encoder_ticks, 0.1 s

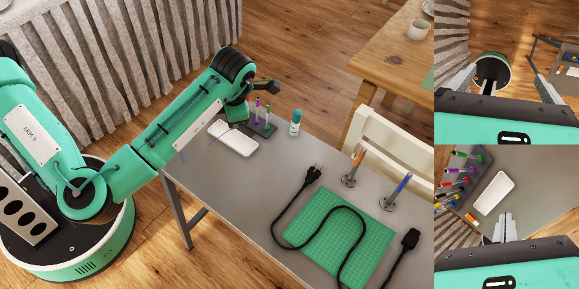R joints -27 74 44 96 84 -101 32, 415 -674 158, 11 11 -99, -59 -80 -15, 1. L joints 101 -5 -66 65 91 -115 72, 582 -116 391, 0 0 -100, 0 -100 0, 110. Torso joints 596. Camera -11 -1045 821, 42 43 -80, 66 -75 -5
1737,2890,2554,3138,2999,895,2417,1,3202,1996,1296,2788,3084,735,2871,110,596

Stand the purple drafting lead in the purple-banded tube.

1751,2874,2580,3189,2947,935,2396,0,3202,1996,1296,2789,3084,735,2872,110,596
